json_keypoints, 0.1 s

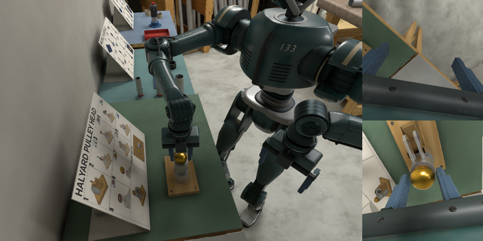R 486 -16 148, 0 -1 -100, -78 62 0, 47. L 350 248 214, -1 -1 -100, 0 100 -1, 110. Base. Camera 773 333 746, -46 -55 -69, -75 66 -2
{"right": {"points": [486.2, -14.8, 267.8, 511.9, -36.8, 147.9, 459.5, 4.6, 147.7]}, "left": {"points": [351.1, 248.9, 334.0, 350.4, 313.2, 213.7, 350.2, 183.2, 214.4]}, "base": [0.0, 0.0, 0.000]}

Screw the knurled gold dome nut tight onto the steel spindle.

{"right": {"points": [486.6, -14.5, 267.8, 513.4, -34.9, 147.9, 458.3, 2.9, 147.7]}, "left": {"points": [351.0, 249.1, 333.9, 350.2, 313.4, 213.6, 350.1, 183.4, 214.3]}, "base": [-0.1, 0.1, 0.000]}
